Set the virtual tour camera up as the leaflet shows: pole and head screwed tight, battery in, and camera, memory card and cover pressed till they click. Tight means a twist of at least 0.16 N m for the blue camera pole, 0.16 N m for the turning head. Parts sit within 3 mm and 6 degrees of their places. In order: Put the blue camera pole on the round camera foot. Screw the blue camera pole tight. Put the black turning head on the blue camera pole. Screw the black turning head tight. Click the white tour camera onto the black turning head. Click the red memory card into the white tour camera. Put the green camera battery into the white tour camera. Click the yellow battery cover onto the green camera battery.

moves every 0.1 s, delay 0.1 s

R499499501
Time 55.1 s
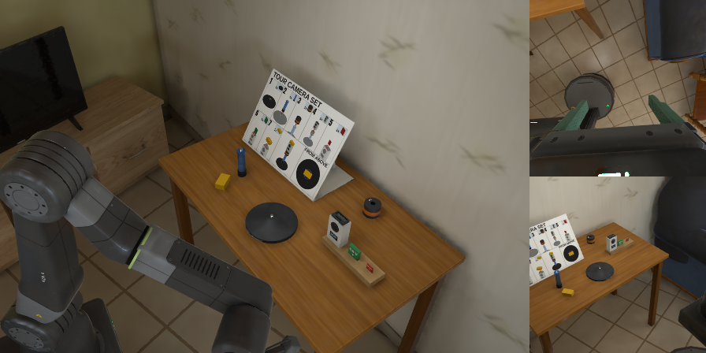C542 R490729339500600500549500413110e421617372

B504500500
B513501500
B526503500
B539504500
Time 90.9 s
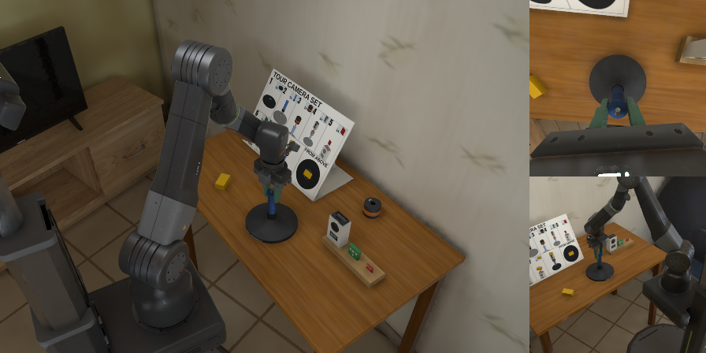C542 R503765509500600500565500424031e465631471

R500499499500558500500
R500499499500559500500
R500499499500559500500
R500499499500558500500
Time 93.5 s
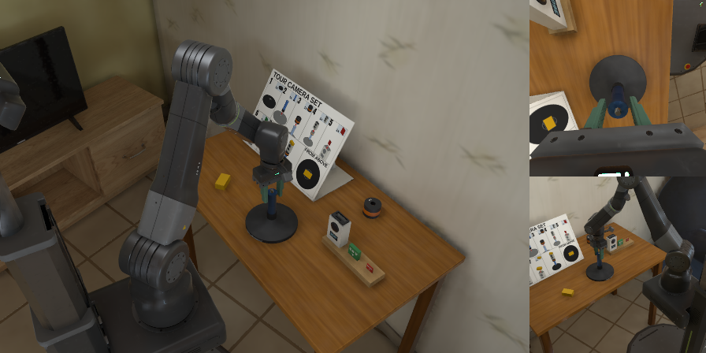C542 R503765509500600500422500437042e465631471

R499499499500442500500
R500499499500442500500
R500499499500441500500
R500499499500441500500
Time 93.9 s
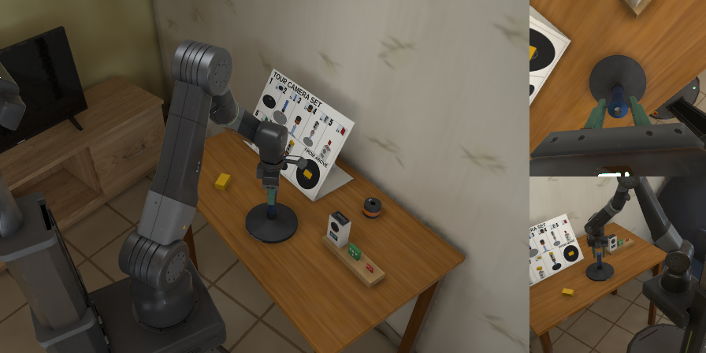C542 R503765509500600500500500400042e465631471

R499499499500441500500
R499499499500441500500
R500500499500441500500
R500500499500442500500
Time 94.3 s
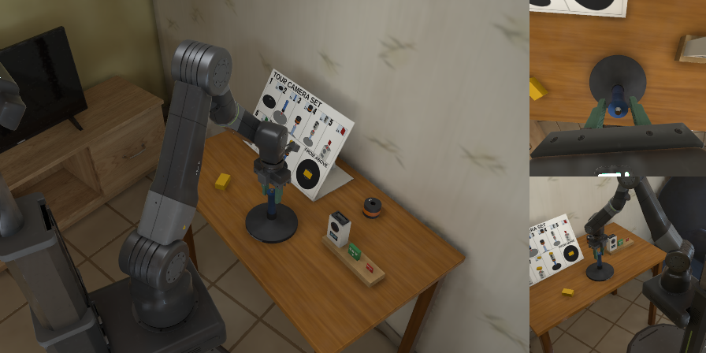C542 R503765509500600500579500438042e465631471

R500499499500442500500
R500499498500441500500
R500499498500441500500
R499499499500441499500
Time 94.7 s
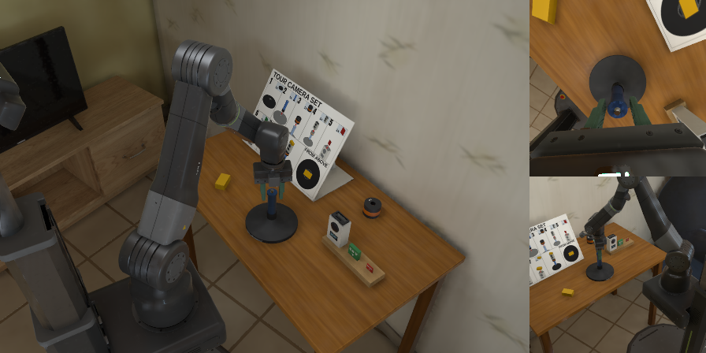C542 R503765509500600500597500523042e465631471

R499499499500441499500
R499499499500441500500
R500500499500442500500
R500500499500442500500
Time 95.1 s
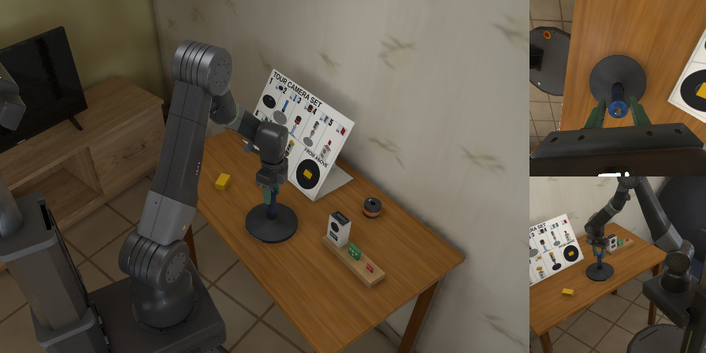C542 R503765509500600500543500590042e465631471

R500499499500441500500
R500499499500445500460
R500499499500466500460
R499499499500488500460
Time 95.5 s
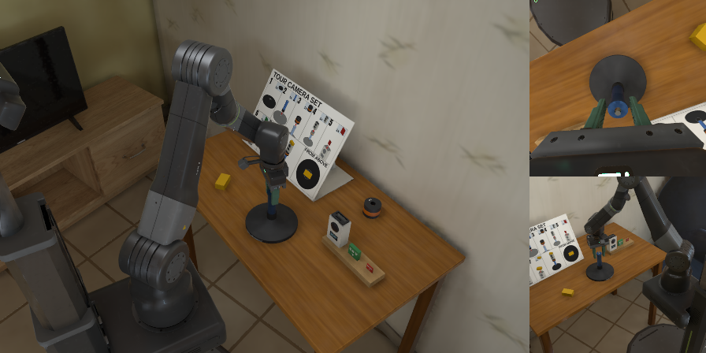C542 R503765509500600500463500593042e465631471

hold
hold
R500499499500501500490
R500499499500504500490
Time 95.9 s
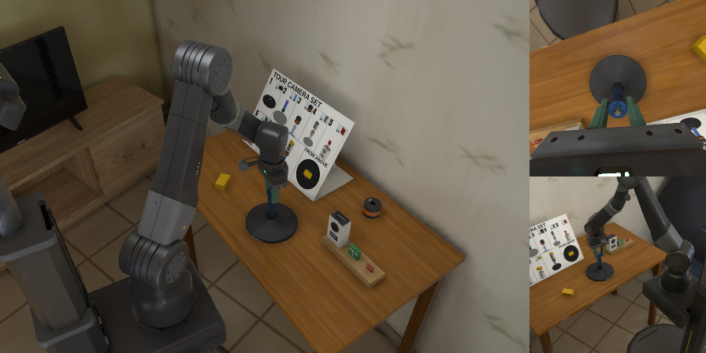C542 R503765509500600500459500591031e465631471

R500500499500523499490
R500500499500544499500
R500500499500552500500
R500500499500554500500
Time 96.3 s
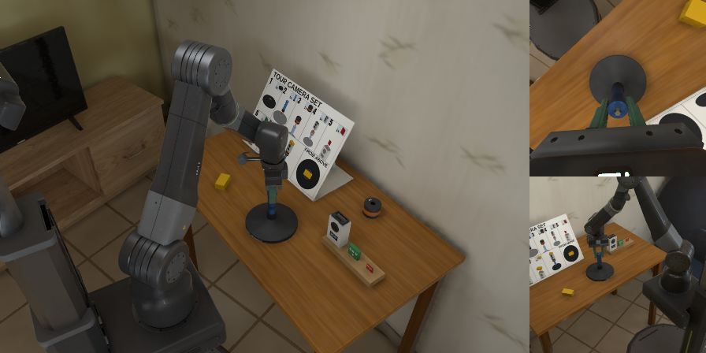C542 R503765509500600500503500600031e465631471

R500500499500554500500
R500500499500554500500
R500500499500554500500
R500500499500554500500
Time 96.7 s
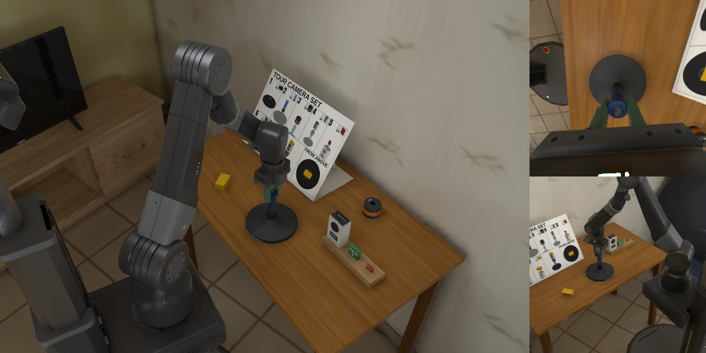C542 R503765509500600500575500566031e465631471

R500500499500554500500
R500500499500554499500
R500500499500555499500
R500500499500555500500
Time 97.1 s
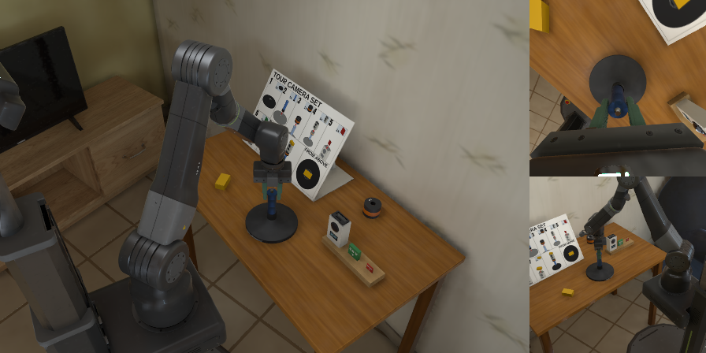C542 R503765509500600500599500490031e465631471

R500500499500554500500
R500500499500554499500
R500500499500554499500
R500500499500554500500
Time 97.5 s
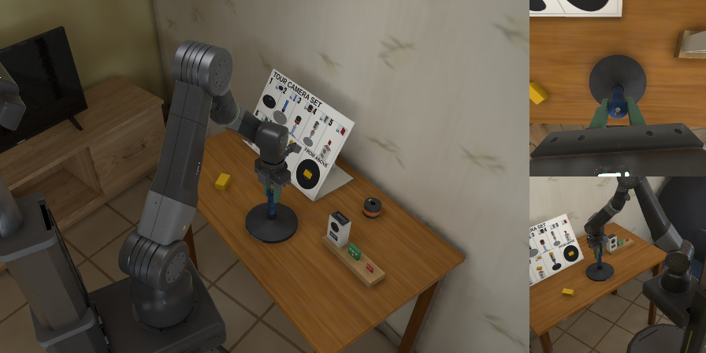C542 R503765509500600500559500419031e465631471

R499500499500554500500
R499500499500554500500
R500500499500554500500
R499500499500554500500
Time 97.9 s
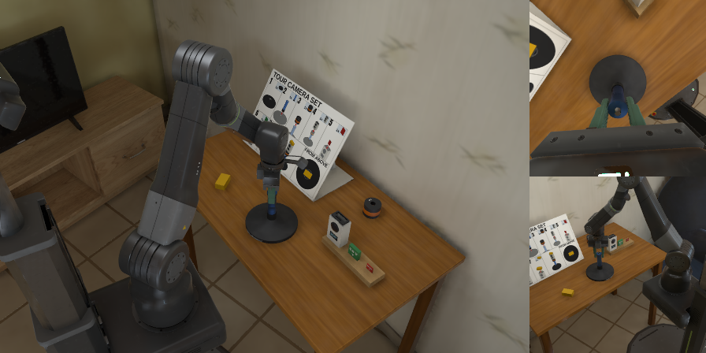C542 R503765509500600500481500402031e465631471

R499500499500554500500
R500500499500553500500
R500500499500544500500
R499500499500534500500
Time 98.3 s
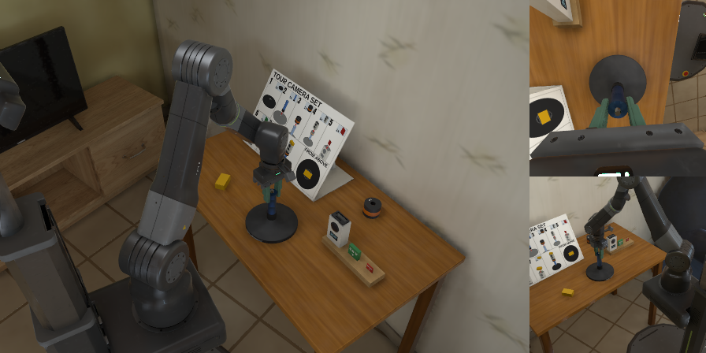C542 R503765509500600500417500444031e465631471

R499500499500526500500
R500500499500520500500
R500500498500511500500
hold
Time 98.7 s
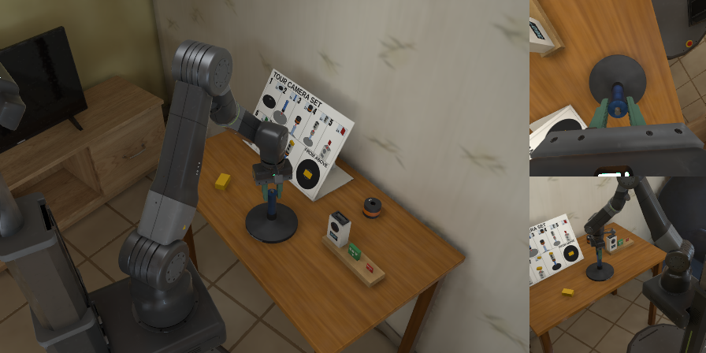C542 R503765509500600500403500475031e465631471

hold
R500500499500501500518
hold
hold
hold
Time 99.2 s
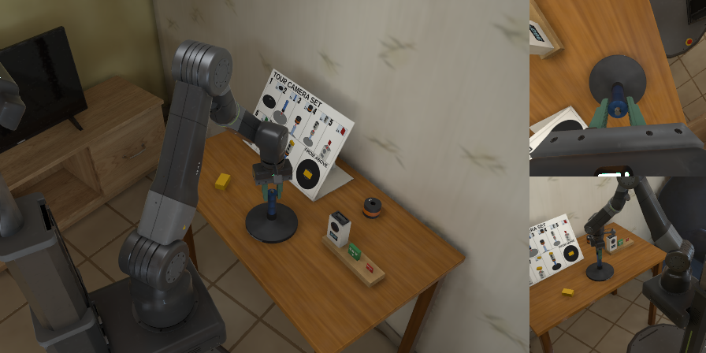C542 R503765509500600500403500476041e465631471

R499499499
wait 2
R500499499
hold
R500497499
R500485499
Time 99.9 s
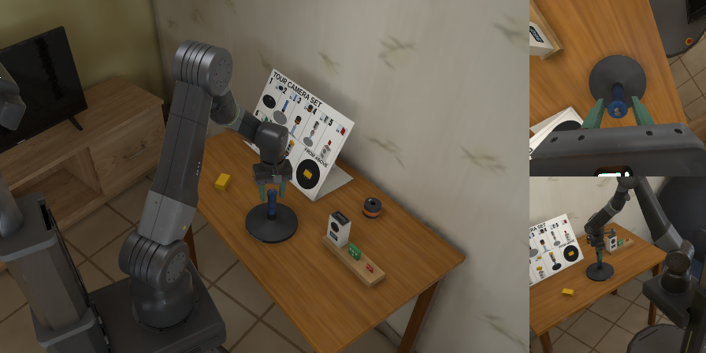C542 R503765509500600500403500476049e465631471

R500472499
R502468499500496500500
R508472500500489500507
R524481503500477500500
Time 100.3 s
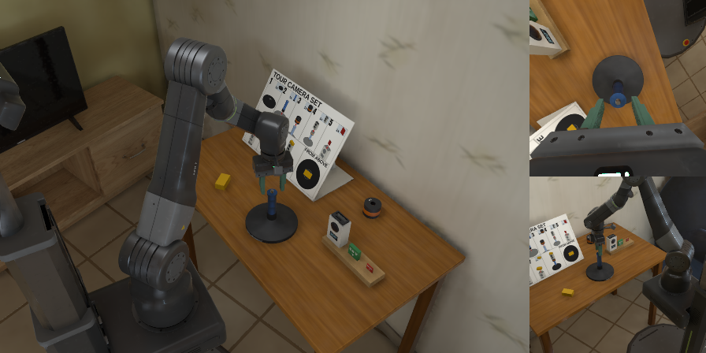C542 R504756509500600500403500474049e462627465

R539489505500466500514
R550496506500458500500
R555501507500454500506
R556505507500453500500
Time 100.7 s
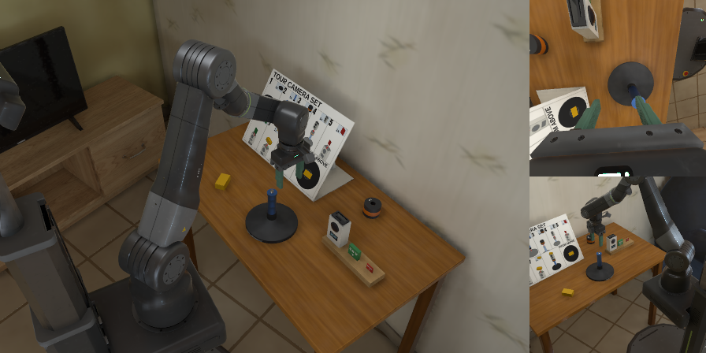C542 R519750512500600500426500432063e469629465

R556507507500452499507
R555509506500452499500
R554512506500452500506
R554515507500452500500
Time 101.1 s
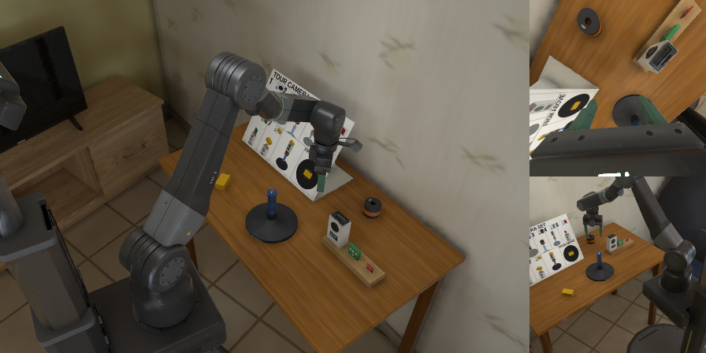C542 R544753515500600500490500401076e484640471

R554517507501452499500
R552519507501453499500
R550523506500453499500
R545529506500453499500
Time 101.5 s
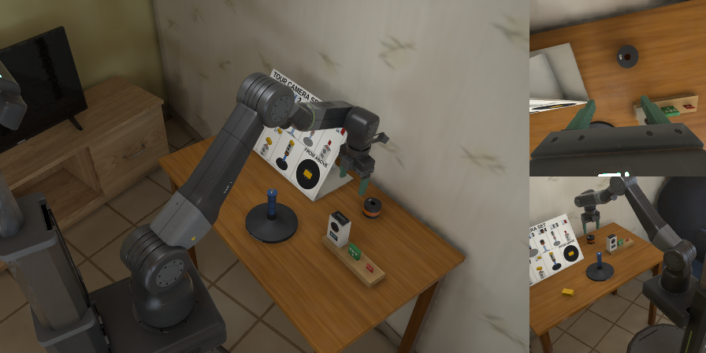C542 R568761519500600500558500419082e500656476

R538533505500456500500
R524532503500466499500
R511528501501477499500
R503516500501488499500
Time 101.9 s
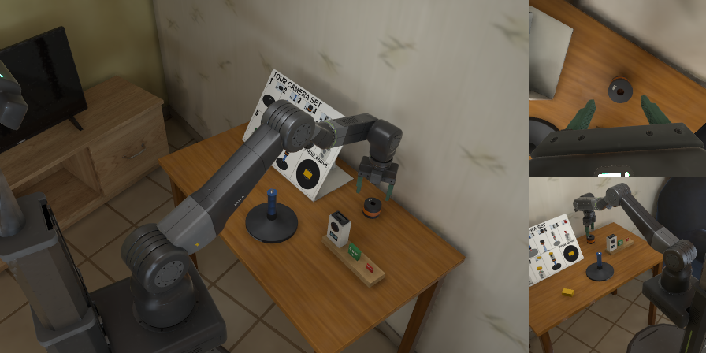C542 R585775521499600499595500469082e512676480

R500506499
R499500500
hold
hold
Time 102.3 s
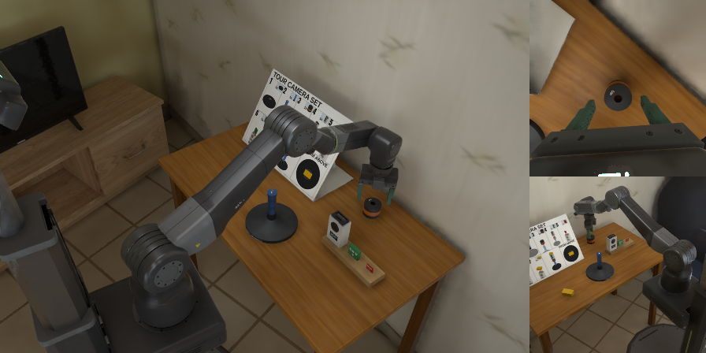C542 R585780521500600500598500480082e513679481

hold
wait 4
R500513500
R500525499500500500486
R500527499
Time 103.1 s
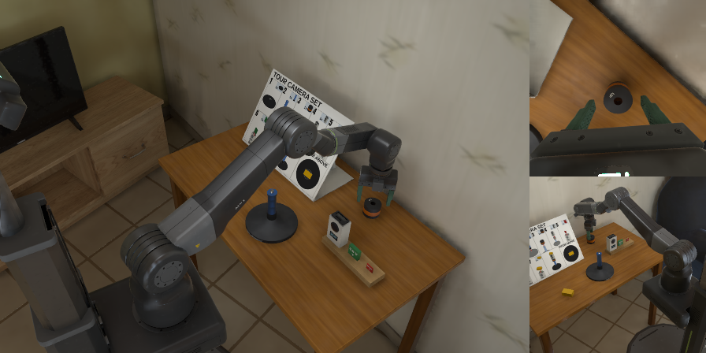C542 R586784522500600500598500479082e513681481

R499521499
R499513499
R499506499
hold
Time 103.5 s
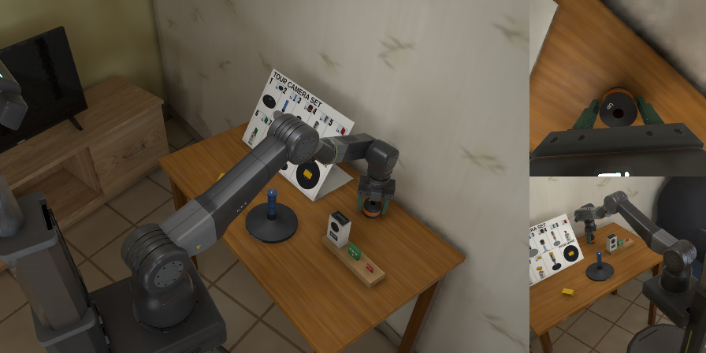C542 R586792522500600500598500479068e515687483

hold
R500499500500500500460
R500499500500500500460
R499499499500500500460
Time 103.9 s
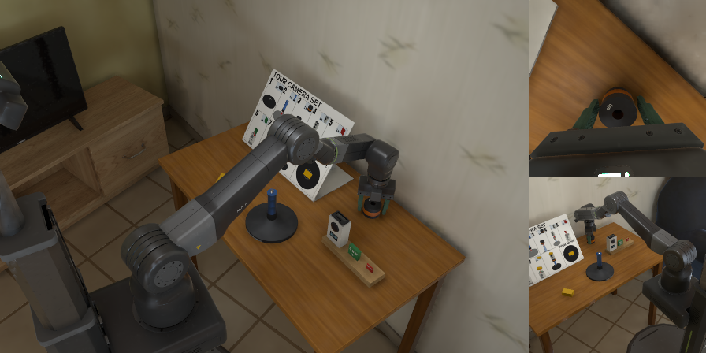C542 R586792522500600500598500479068e515687483

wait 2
R499499499500500500460
R500499499500500500490
R500499499500500500490
R499499500500500500490
R499499500
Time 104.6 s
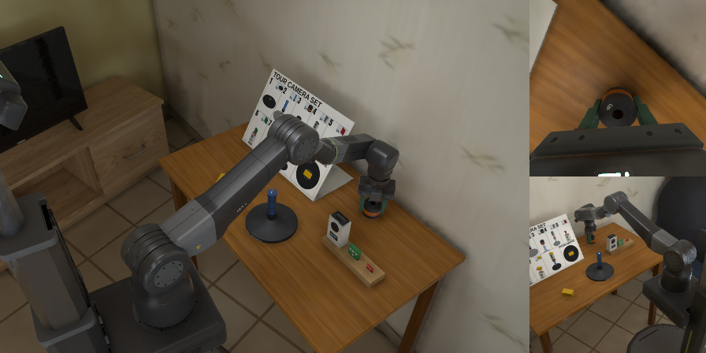C542 R586792522500600500598500479055e515687483

hold
hold
hold
R498484499500493500500
R494468498500484500500
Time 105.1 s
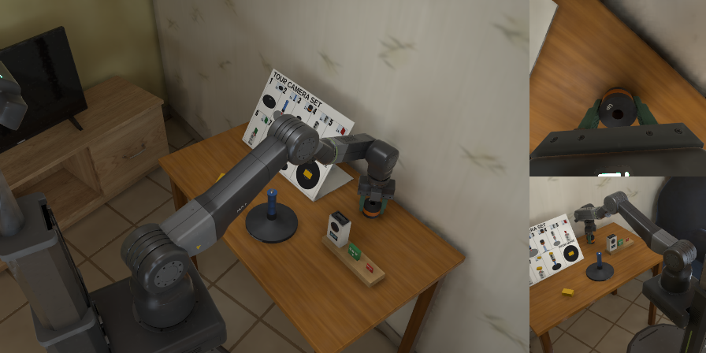C542 R586792522500600500598500479055e515687483

R484456497500472500500
R472453495500461500500
R461455494500456500500
R454460493500455500500
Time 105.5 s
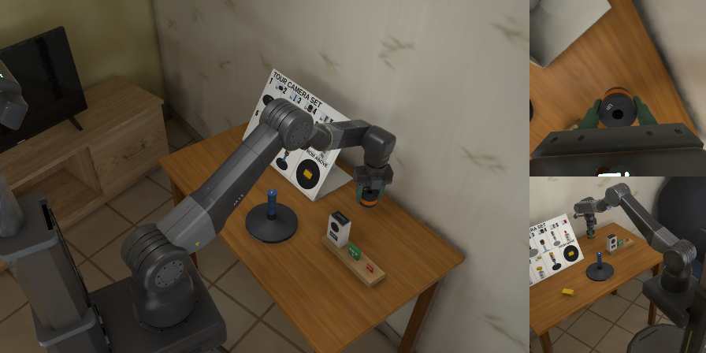C542 R579776521500600500598500520055e509671480

R450465492500454501500
R447469492499454501500
R445473492499454500500
R443476492500454500500
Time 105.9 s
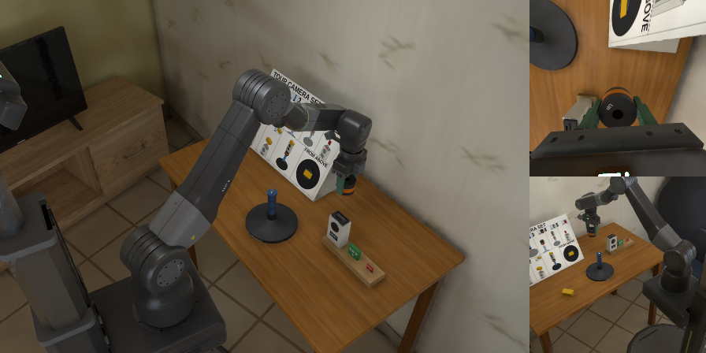C542 R558760517500600500562500578055e494649475

R443478491500454501500
R442481491500455501500
R441484491500455500500
R441487491500454500500
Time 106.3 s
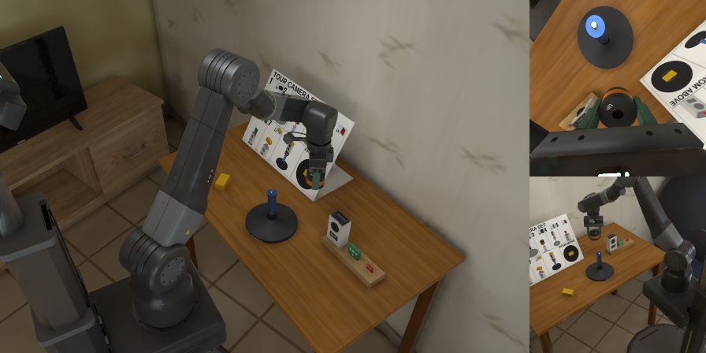C542 R533751514500600500497500600055e477634468

R443492491500455501500
R448498492500460501500
R464507495500471500500
R482513497500483500500
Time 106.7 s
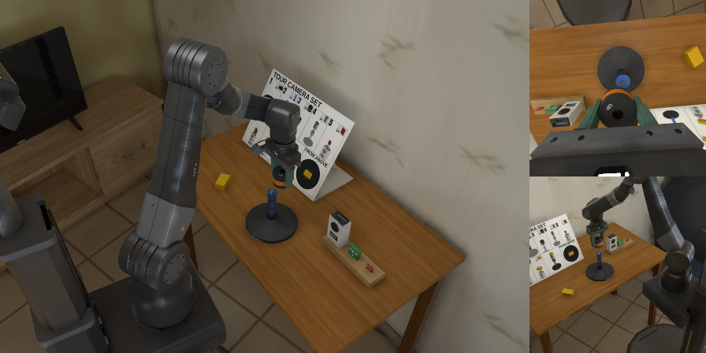C542 R508748510500600500436500577055e462625462

R494511498500492501500
R498504499
R499500499500500500500
hold
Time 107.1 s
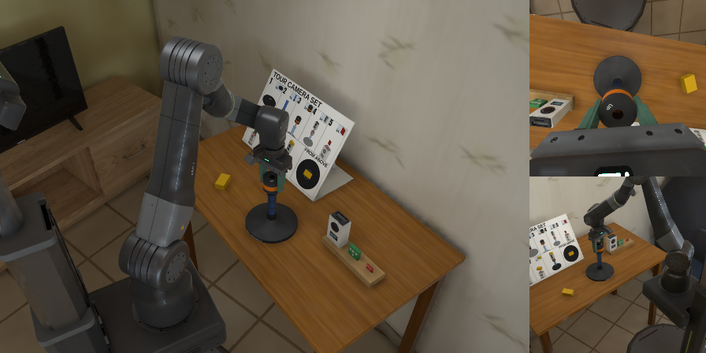C542 R503752509500600500424500565055e461625463

hold
hold
R500502499
R500505499
R500505499
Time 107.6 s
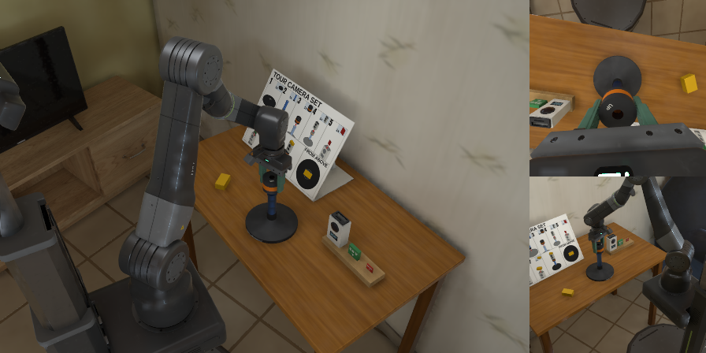C542 R503753509500600500424500565055e461625464

R500504499
R500503499
R500502499
hold
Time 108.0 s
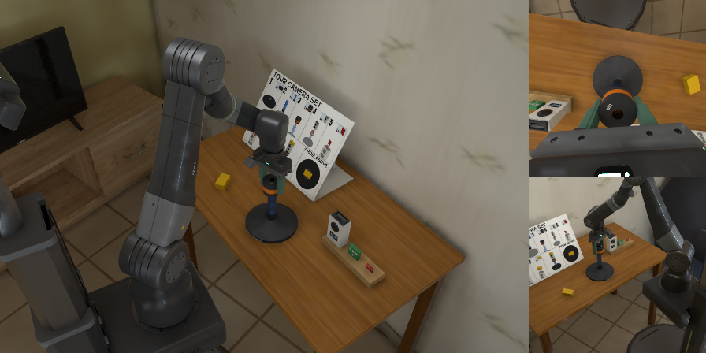C542 R503756509500600500424500565055e462627465

hold
R499500499500525500500
R499499499500550500500
R499499499500558500500
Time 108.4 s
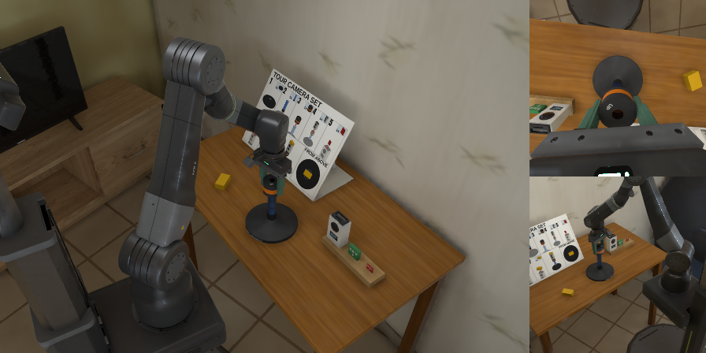C542 R503756509500600500435500576055e462627465

R499499500500558500500
R499499500500559500500
R500499500500559500500
R500499500500558500500
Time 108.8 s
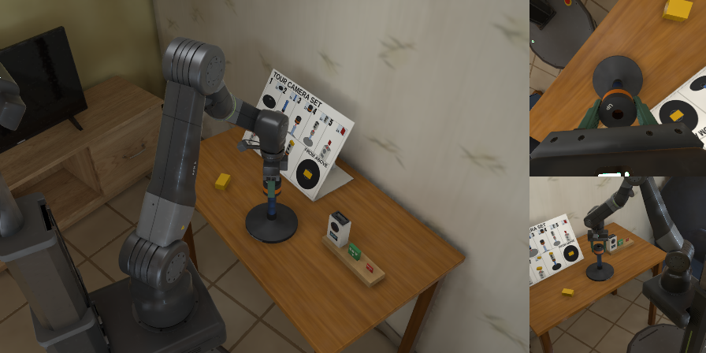C542 R503756509500600500518500598055e462627465

R500499499500558500500
R500499499500559500500
R500499499500559500500
R500499499500559500500
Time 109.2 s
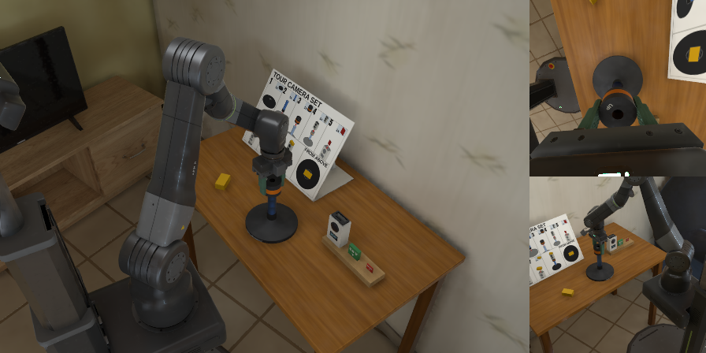C542 R503756510500600500588500548055e462627465

R500499499500559500500
R500499499500558500500
R500499499500558500500
R500499499500559500500
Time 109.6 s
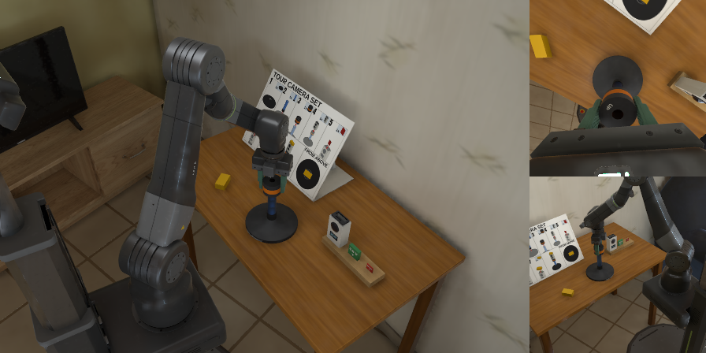C542 R503756510500600500592500461055e462627465

R500499499500559500500
R499499499500559500500
R499499499500559500500
R499499499500558500500
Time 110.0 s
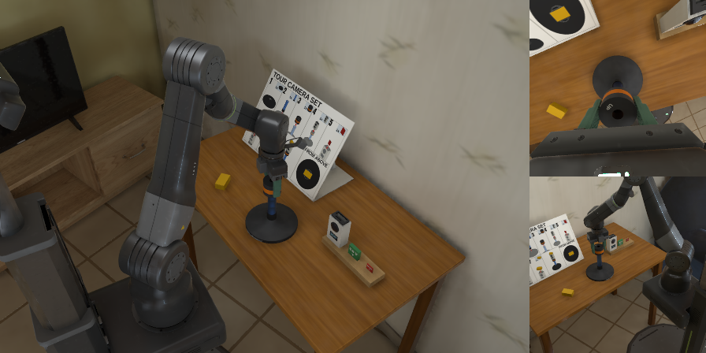C542 R504756509500600500527500404055e462627465

R499499499500558500500
R499499499500559500500
R499499499500559500500
R499499499500559500500
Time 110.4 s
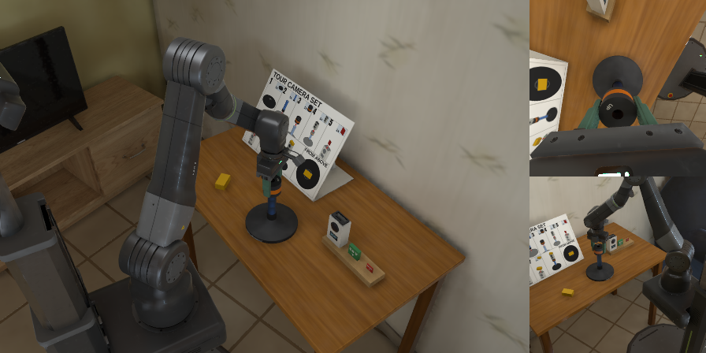C542 R503756509500600500442500419055e462627465

R499499499500559500500
R499499499500559500500
R499499499500554500500
R499499499500534500500
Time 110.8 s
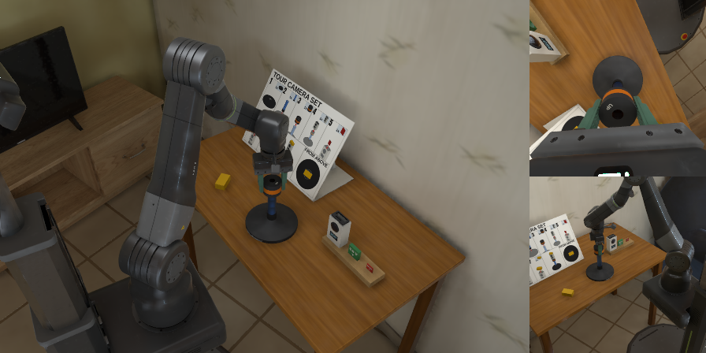C542 R503756509500600500400500495055e462627465

hold
hold
R500499499500500500500
R500500499500501500511
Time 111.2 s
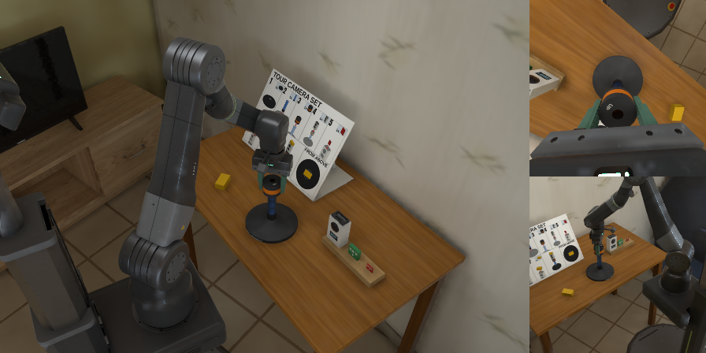C542 R503756509500600500403500525055e462627465

hold
hold
hold
R499499499500495500500
